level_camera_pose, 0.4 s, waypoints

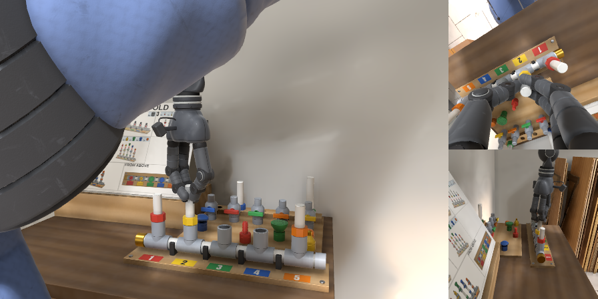R -74 192 725, 1 100 1, -67 0 74, 0, tips 0 -13 175, 15 1 174, -15 15 178. Camera 1168, 0 14 99, 100 1 0
R482548431501600501433500574000t500500500i500500500m500500500

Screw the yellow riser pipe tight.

R481547432501600501463500593000t500538475i500484491m500463480
